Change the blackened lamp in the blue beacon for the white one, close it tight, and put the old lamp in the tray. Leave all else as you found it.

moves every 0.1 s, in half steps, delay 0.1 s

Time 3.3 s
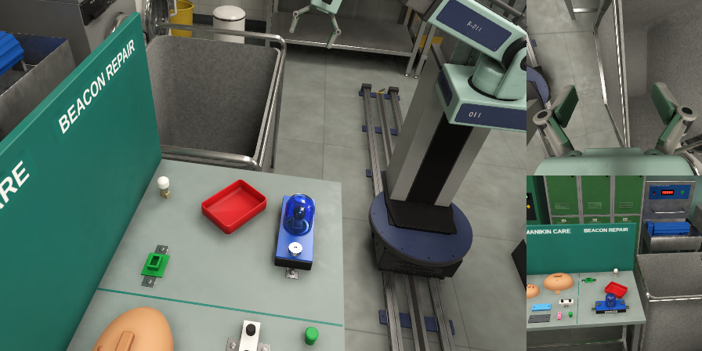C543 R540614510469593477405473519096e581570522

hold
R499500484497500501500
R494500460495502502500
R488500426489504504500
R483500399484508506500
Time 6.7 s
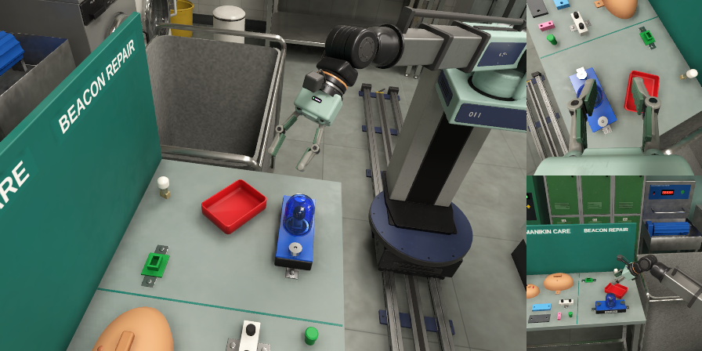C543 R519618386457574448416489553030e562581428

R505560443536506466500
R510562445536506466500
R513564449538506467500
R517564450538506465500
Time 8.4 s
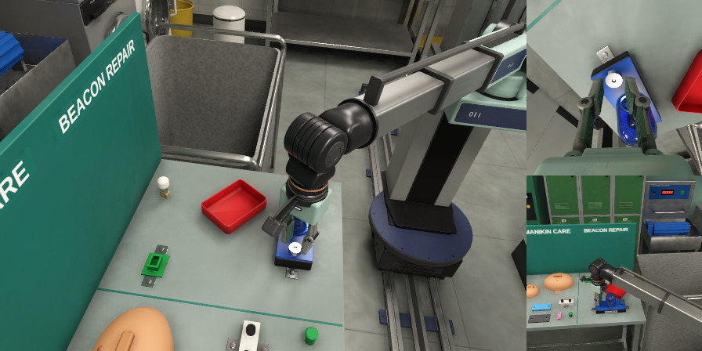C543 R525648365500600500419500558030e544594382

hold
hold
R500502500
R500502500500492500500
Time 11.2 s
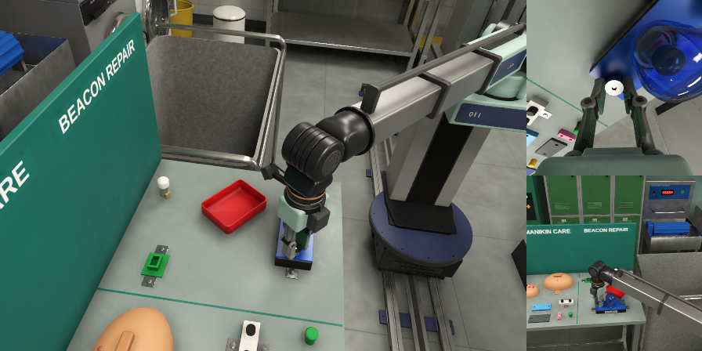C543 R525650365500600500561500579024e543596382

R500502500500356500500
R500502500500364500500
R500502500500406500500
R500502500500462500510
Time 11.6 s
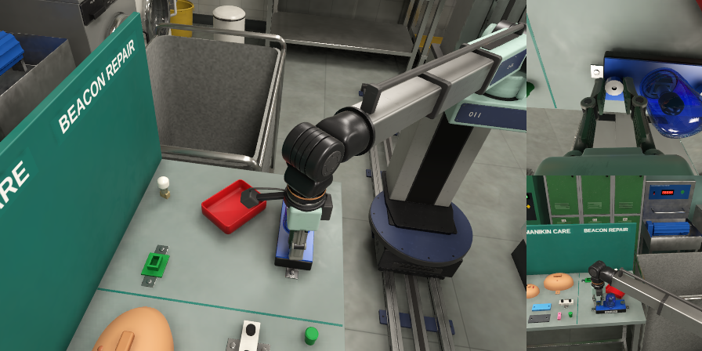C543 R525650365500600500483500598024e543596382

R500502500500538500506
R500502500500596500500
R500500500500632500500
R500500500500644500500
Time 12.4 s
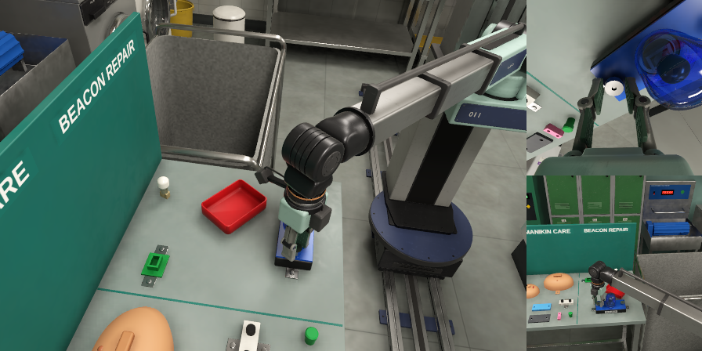C543 R525650365500600500582500558030e543596382

R500500500500648500500
R500500500500648500500
R500500500500648500500
R500500500500648500500
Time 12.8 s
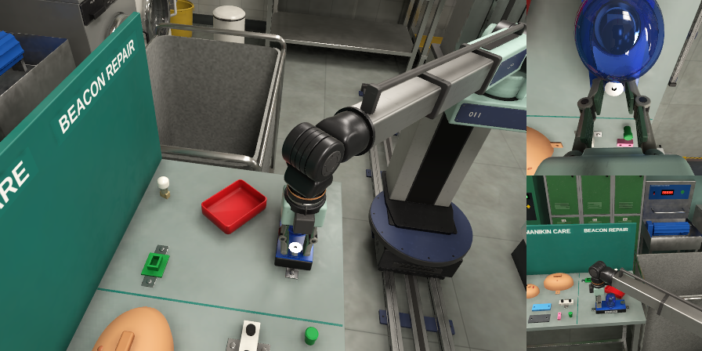C543 R525650365500600500596500473030e543596382

R500500500500648500500
R500500500500648500500
R500500500501648498500
R500500500501648498500
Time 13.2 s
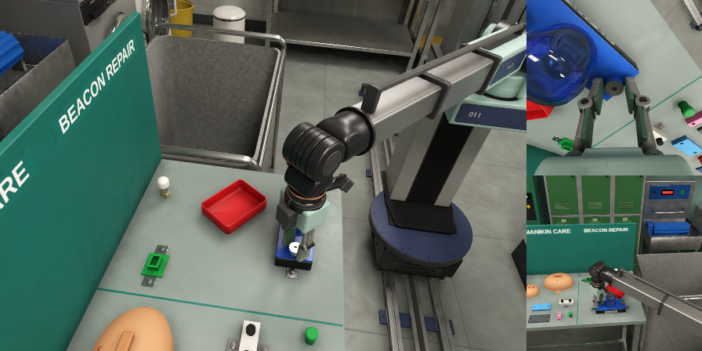C543 R525650365500600500539500408030e543596382

R500500500500648500500
R500500500500650500500
R500500500500650500500
R500500500500648500500
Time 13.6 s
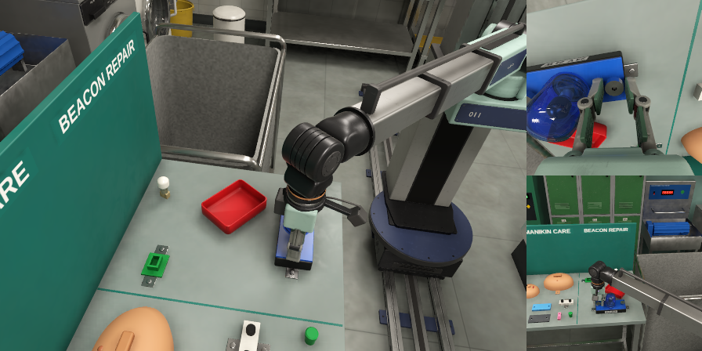C543 R525650365500600500452500412030e543596382

R500500500500648500500
R500500500500648500500
R500500500500648500500
R500500500500640500500
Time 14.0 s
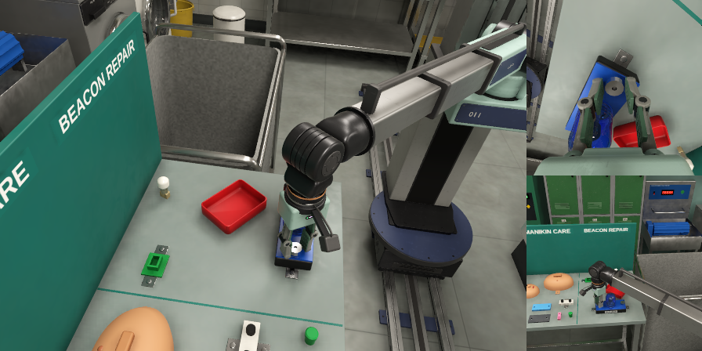C543 R525650365500600500402500482030e543596382

R500500500500598500500
R500500500500552500500
hold
hold
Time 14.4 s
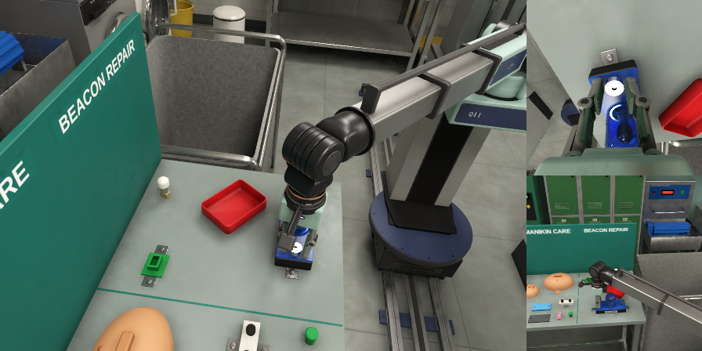C543 R525650365500600500407500536030e543596382

hold
R500500500500496500489
R500500500500486500500
R500500500500446500500
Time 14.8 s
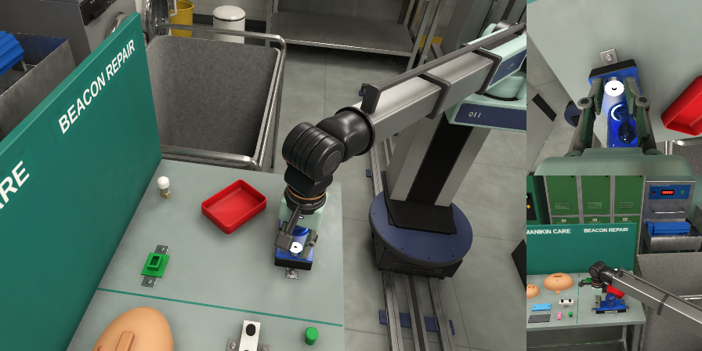C543 R525650365500600500406500535025e543596382

R500500500500400500500
R500500500500368500500
R500500500500356500492
R500500500500352500500
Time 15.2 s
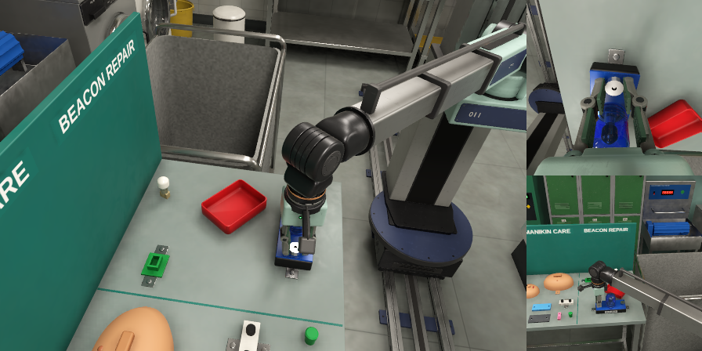C543 R525650365500600500402500478024e543596382

R500500500500352500500
R500500500500352500500
R500500500500352500500
R500500500500352500500
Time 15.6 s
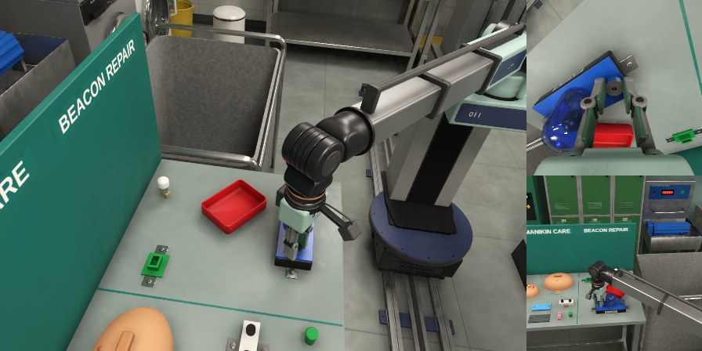C543 R525650365500600500456500410024e543596382

R500500500500352500500
R500500500500352500500
R500500500500350500500
R500500500500350500500
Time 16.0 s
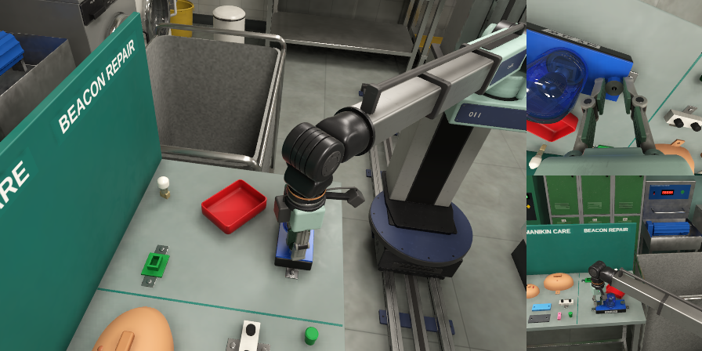C543 R525650365500600500542500409024e543596382

R500500500500352500500
R500500500500352500500
R500500500500352500500
R500500500500352500500
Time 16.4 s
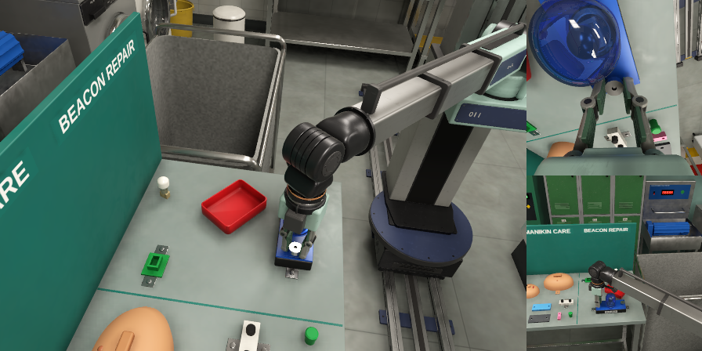C543 R525650365500600500597500476024e543596382

R500500500500352500500
R500500500500352500500
R500500500500352500500
R500500500500352500500
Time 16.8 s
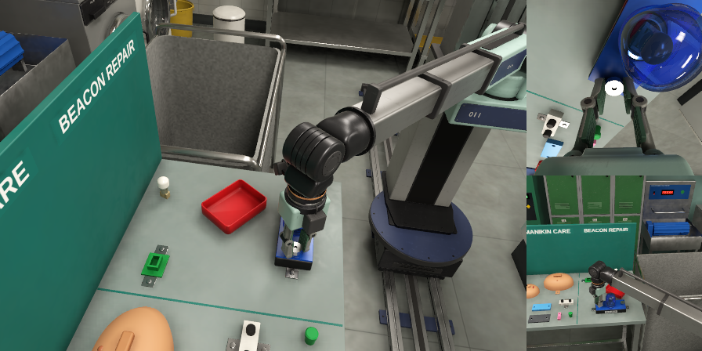C543 R525650365500600500579500561024e543596382

R500500500500350500500
R500500500500350500500
R500500500500360500500
R500500500500404500500
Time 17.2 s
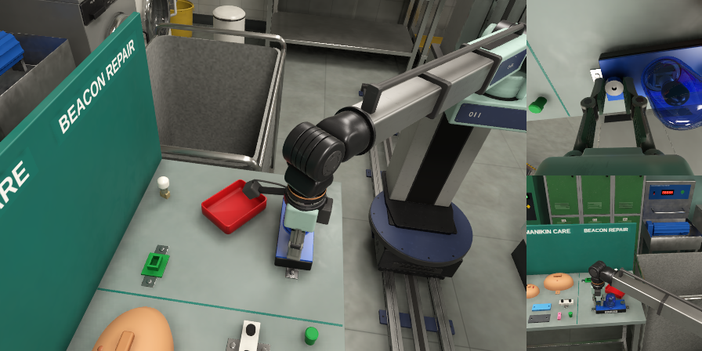C543 R525650365500600500502500600024e543596382

R500500500500462500510
R500500500500536500506
R500500500500596500500
R500500500500632500500
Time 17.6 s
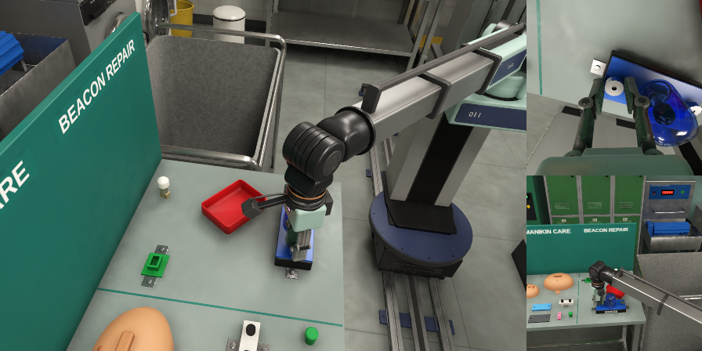C543 R525650365500600500487500599034e543596382

R500500500500646500500
R500500500500648500500
R500500500500648500500
R500500500501648498500
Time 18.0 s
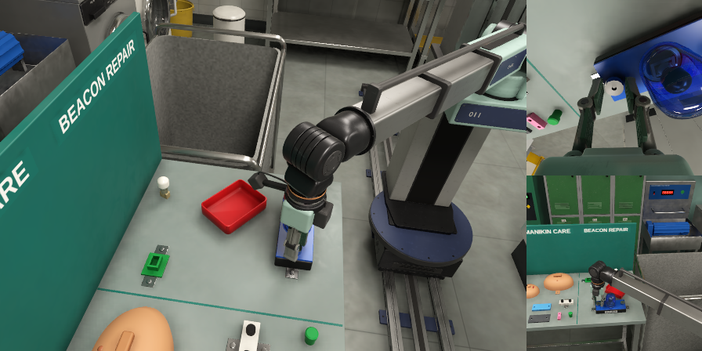C543 R525650365500600500567500574030e544596382

R500500500501648498500
R500500500500648500500
R500500500500648500500
R500500500500648500500
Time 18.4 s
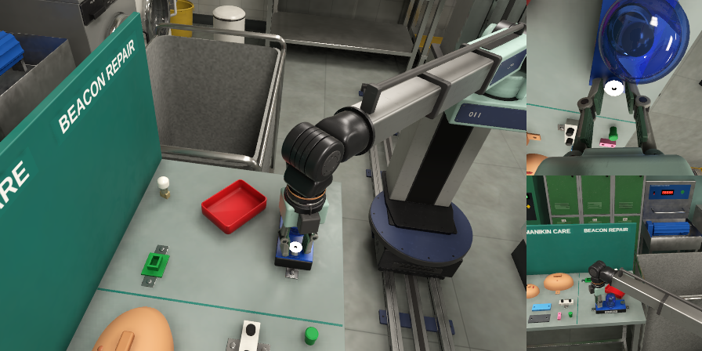C543 R525650365500600500600500495030e543596382

R500500500500648500500
R500500500500648500500
R500500500500648500500
R500500500500648500500
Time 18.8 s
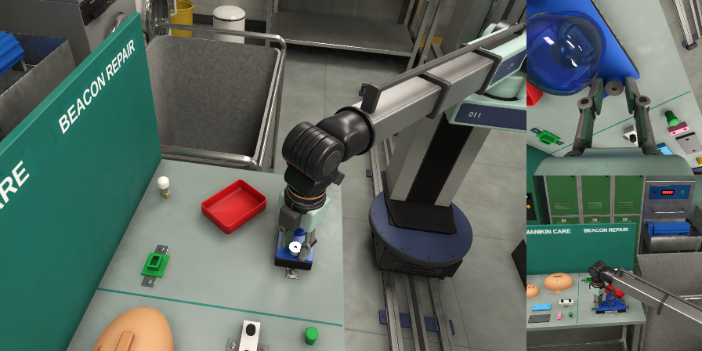C543 R525650365500600500559500419030e543596382

R500500500500648500500
R500500500500648500500
R500500500500648500500
R500500500500648500500
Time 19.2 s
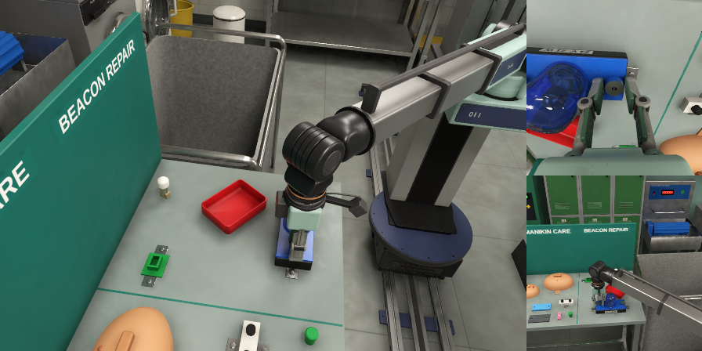C543 R525650365500600500474500404030e543596382

R500500500500648500500
R500500500500650500500
R500500500500650500500
R500500500500648500500
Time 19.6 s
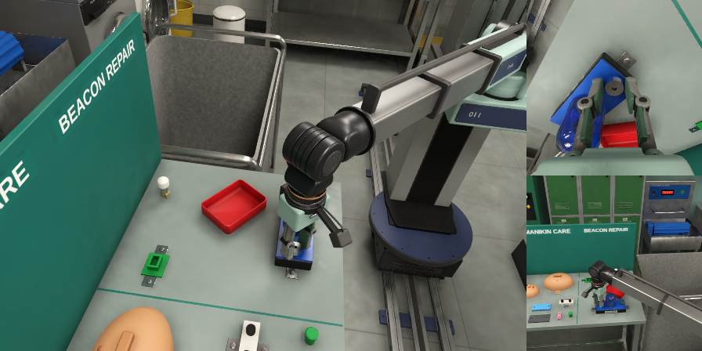C543 R525650365500600500408500461030e543596382

R500500500500640500500
R500500500500596500500
R500500500500538500489
R500500500500462500500
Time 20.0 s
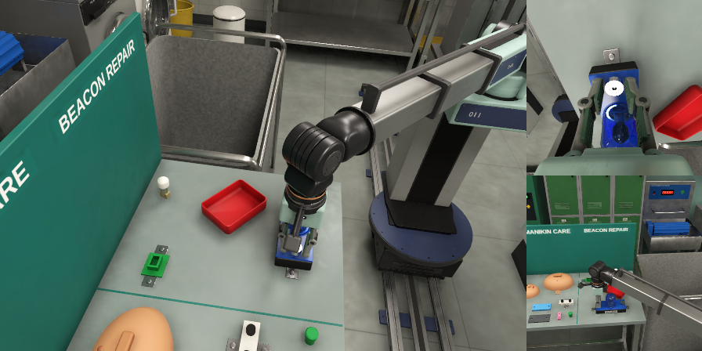C543 R525650365500600500405500532030e543596382

R500500500500404500500
R500500500500368500500
R500500500500356500500
R500500500500352500492
